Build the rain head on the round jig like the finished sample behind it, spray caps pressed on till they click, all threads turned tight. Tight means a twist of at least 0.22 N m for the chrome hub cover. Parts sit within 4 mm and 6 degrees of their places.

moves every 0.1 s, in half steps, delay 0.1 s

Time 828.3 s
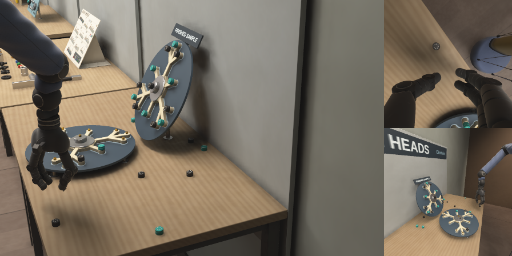C523 R402683581496600502405495529031t500473677i515526678m485526678e379520504

R515526432498506498500e482490486
R509528463498504498500
R503528482
R501518496
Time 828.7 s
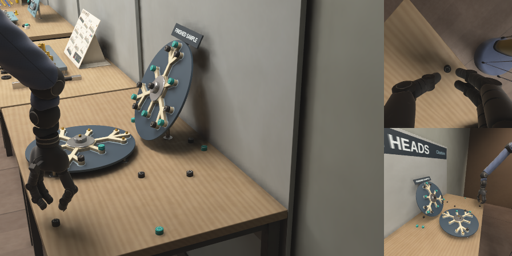C523 R405689567497600502406497534031t500473677i515526678m485526678e377519502

R500506500
hold
hold
hold
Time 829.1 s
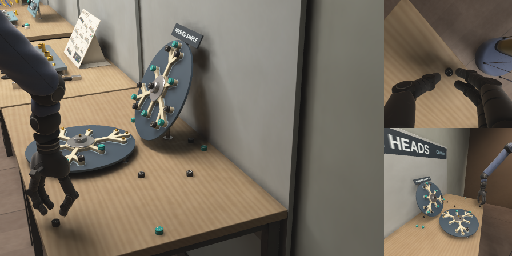C523 R405691567497600502406497534031t500473677i515526678m485526678e378519503

hold
hold
R499498504
hold
hold
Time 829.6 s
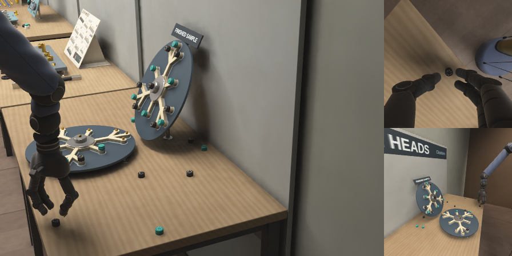C523 R405691568497600502406497534031t500473677i515526678m485526678e378519503

hold
R495514503
R495530505
R495538503
